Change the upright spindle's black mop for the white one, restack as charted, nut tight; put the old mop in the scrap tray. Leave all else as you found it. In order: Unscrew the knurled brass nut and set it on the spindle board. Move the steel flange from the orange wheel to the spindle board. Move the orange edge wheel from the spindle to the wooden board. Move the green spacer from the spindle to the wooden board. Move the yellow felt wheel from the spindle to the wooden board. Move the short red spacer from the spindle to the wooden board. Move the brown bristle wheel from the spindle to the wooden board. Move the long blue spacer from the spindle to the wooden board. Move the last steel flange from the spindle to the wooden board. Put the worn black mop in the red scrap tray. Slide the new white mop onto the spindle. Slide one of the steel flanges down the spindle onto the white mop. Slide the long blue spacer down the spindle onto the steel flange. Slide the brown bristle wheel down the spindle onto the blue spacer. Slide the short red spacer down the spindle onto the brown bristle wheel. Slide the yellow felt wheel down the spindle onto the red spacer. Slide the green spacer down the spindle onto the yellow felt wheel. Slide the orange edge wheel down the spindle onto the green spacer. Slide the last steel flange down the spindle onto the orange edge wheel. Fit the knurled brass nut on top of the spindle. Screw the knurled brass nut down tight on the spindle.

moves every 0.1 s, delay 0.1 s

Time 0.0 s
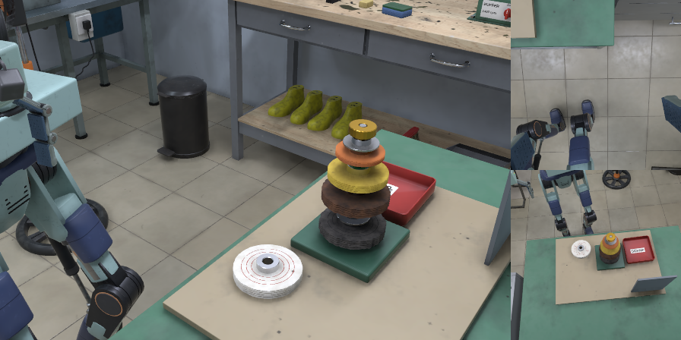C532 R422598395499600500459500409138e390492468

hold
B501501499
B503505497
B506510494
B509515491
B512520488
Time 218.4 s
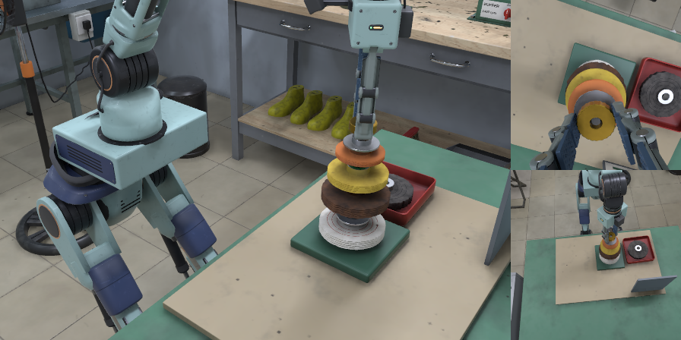C532 R540595440500600499515501599040e468531491

hold
hold
R500500500500500500500
hold
hold
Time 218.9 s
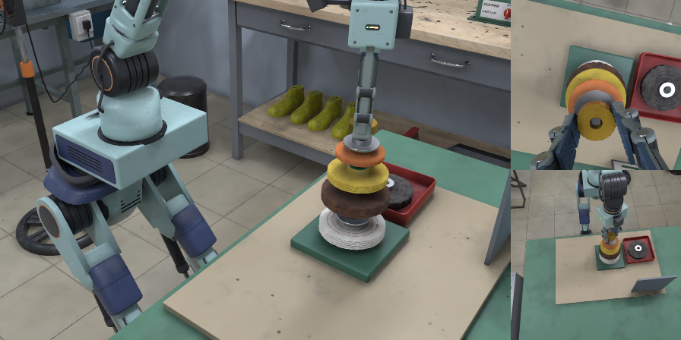C532 R540595440500600499520501598040e468530491

hold
R500500499500500500511
hold
hold
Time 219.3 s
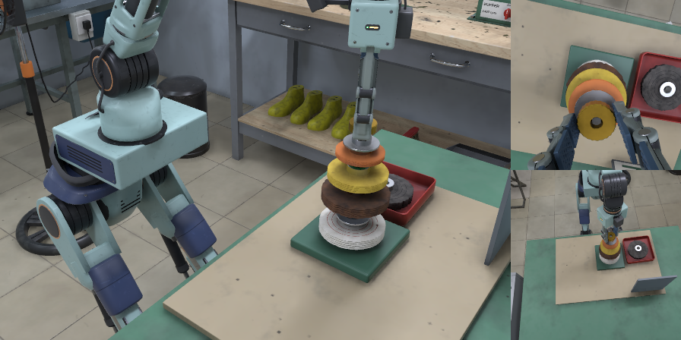C532 R540595440500600499520501598048e468530491

hold
R500500501500498500500
R501501500501480500500
R501501499500459500500
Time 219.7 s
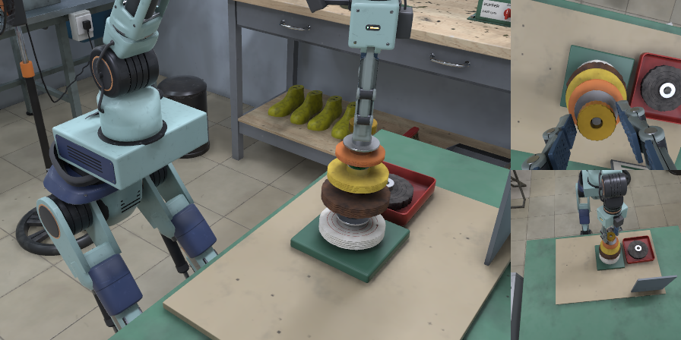C532 R540595440500600500515500599051e468530491

R500501498500448500500
R500500500500445500500
R500500500500445500500
R500500500500445499500
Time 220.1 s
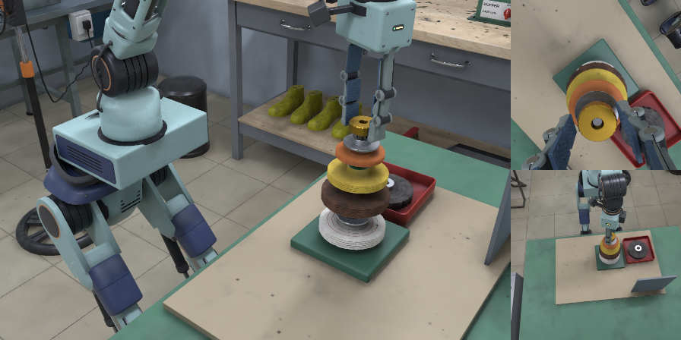C532 R540595439500600500442500581051e468531489

R499499500500446499500
R500499500499446500500e494502491
R501500500499445500500
R500500500500445500500
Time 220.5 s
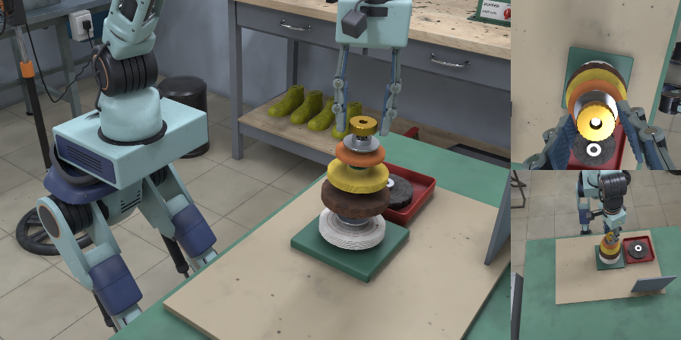C532 R540595439500600500401500513051e465532486

R500500500500445500500
R500500500500445500500
R500500500500446500500
R499500500500446500500
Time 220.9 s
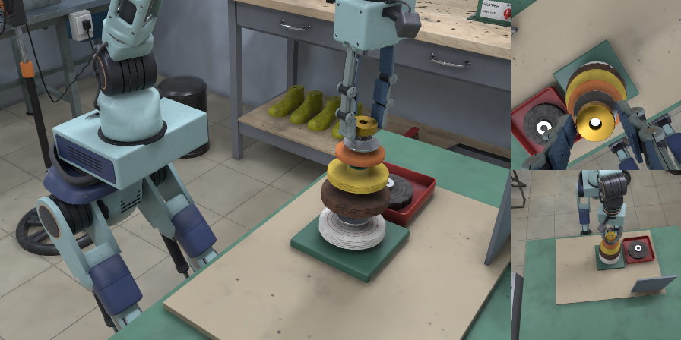C532 R540595439500600500423500436051e464533483

R499500500499445500500
R500500500499445500500e495504490
R500500500500444500500
R500500499500445500500
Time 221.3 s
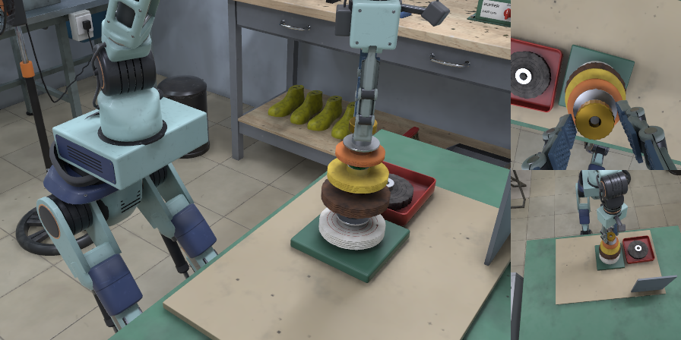C532 R540595440500600500496500400051e462534480

R500500500500446500500
R500500501500445500500
R500500500500445500500
R500500500500446500500e495507488
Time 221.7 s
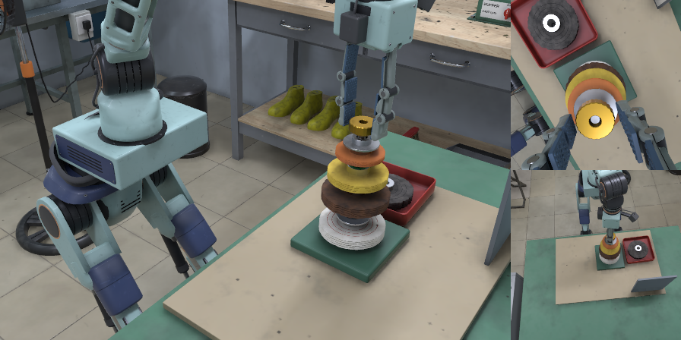C532 R540595439500600500571500430051e461536476

R500500500500446500500
R500500499500445499500
R500500500500445499500
R500500500499445500500
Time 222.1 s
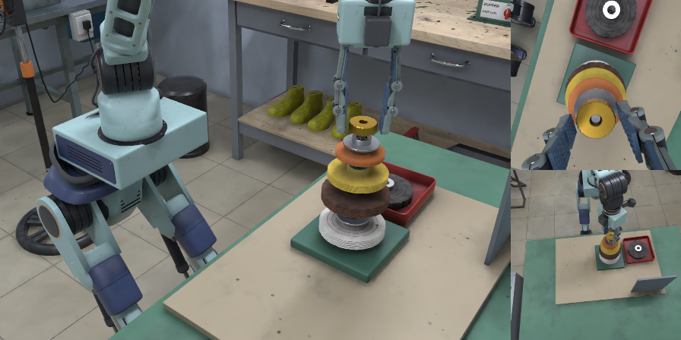C532 R540595439500600500600500504051e459539471

R500500500499445500500e498509489
R500500500500447500500
R500500500500464500500
hold
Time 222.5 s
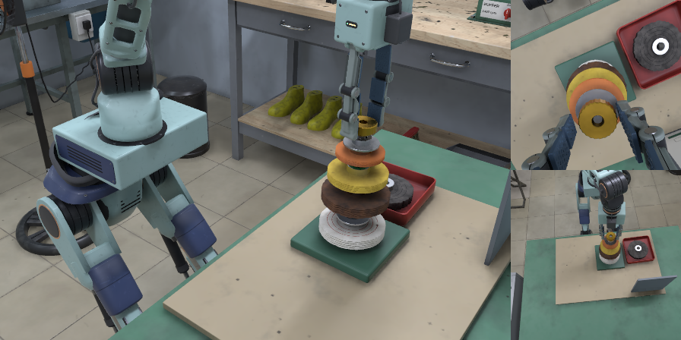C532 R540595439500600500568500574051e458542466

R500500500500497500500
hold
hold
R500500501500501500460
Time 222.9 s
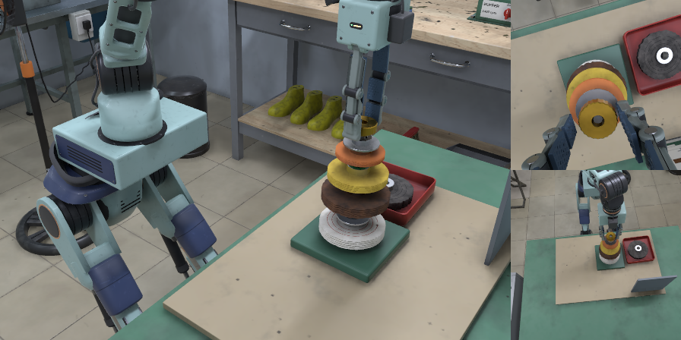C532 R540595439500600500563500578051e458543466

R500500501500501500460
R500500500500500500460
R500500499500500500460
R499500499500500500490
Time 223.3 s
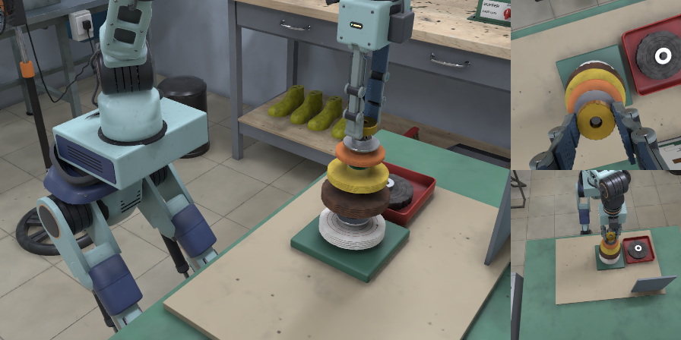C532 R540595440500600500563500578040e458543466

R499500499500500500490
R499500499500500500490
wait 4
R499500499500523500500
R499500499500546500500
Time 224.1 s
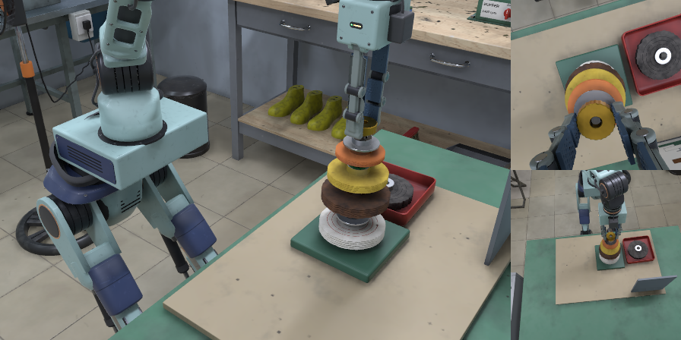C532 R540595440500600500563500578040e458543466

R499500499500554500500
R499500499500555500500e501493508
R499500499500556500500
R499500499501555500500
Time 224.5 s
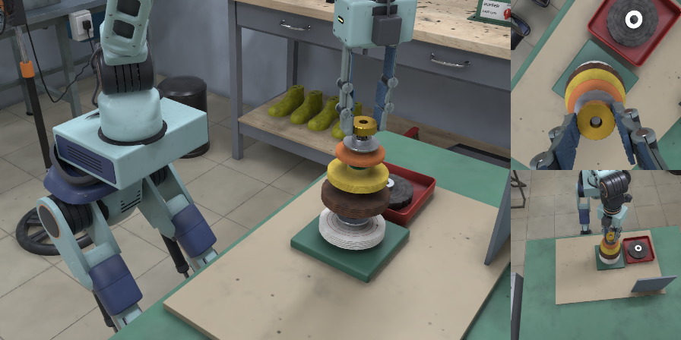C532 R540595440500600500599500515040e459539470

R499500499501554500500
R499500499500555500500
R499500499500555501500
R499500499500555501500
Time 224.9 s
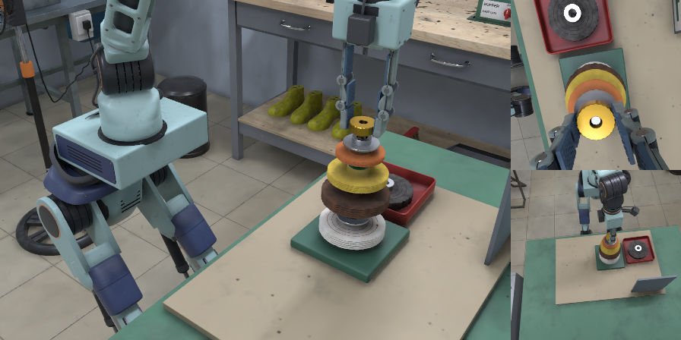C532 R540595440501600500578500437040e460536475

R499500499500555501500e504497507
R500500500501554501500
R500500499501555501500
R500500499501555501500
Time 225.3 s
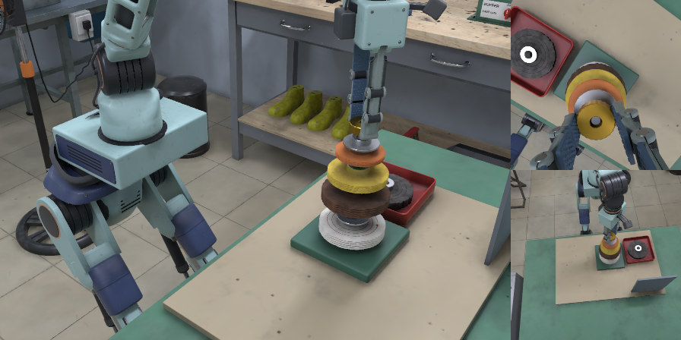C532 R540595440500600499507499400040e461534478

R500500499501554500500
R500500499501555500500
R500500499501555500500
R500500499501554500500
